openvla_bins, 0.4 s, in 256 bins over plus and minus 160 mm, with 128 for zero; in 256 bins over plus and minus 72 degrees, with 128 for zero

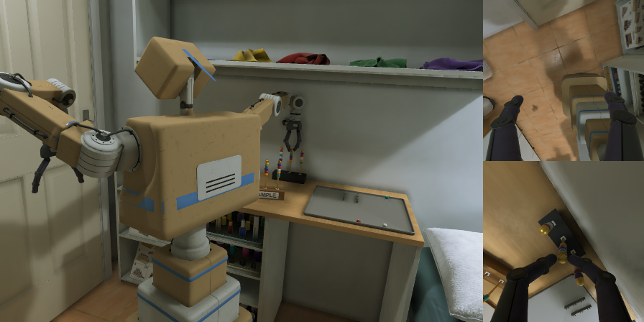R 262 -65 1703, -6 97 24, 84 -8 54, 18, tips 0 -19 146, 0 16 147. L -612 77 1108, -5 97 25, 61 -17 77, 126, tips 0 75 146, 0 -74 147. Base. Camera 521, 5 -97 -25

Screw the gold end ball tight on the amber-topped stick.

128 126 128 128 118 125 44 128 128 128 128 129 128 128 128 128 128 128 128 255 128 128 128 128 128 128 128 128 128
